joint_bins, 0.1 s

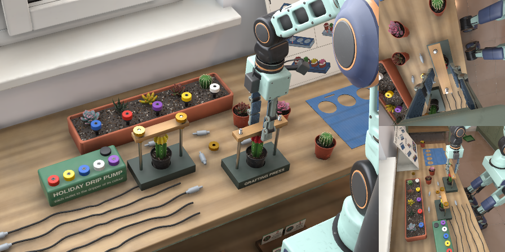R joints 18 12 22 123 -6 45 -81, 409 15 152, 1 1 -100, -100 2 -1, 46. Torso joints 291. Base. Camera -477 704 1183, 64 -36 -68, -47 -88 2

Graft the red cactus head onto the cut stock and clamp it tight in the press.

130 126 130 123 129 135 116 90 128 128 128 128
